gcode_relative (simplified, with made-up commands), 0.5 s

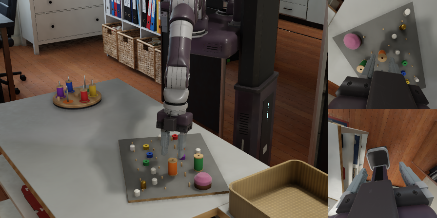R 326 -123 217, 0 0 -100, 0 -100 0, 94. L -159 721 83, -2 14 -99, 99 13 0, 40. Base. Camera -808 1871 789, 47 -79 -39, -86 -50 -1

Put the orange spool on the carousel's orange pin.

T2 G91 G1 X-0.1 Y0.4 Z-27.0
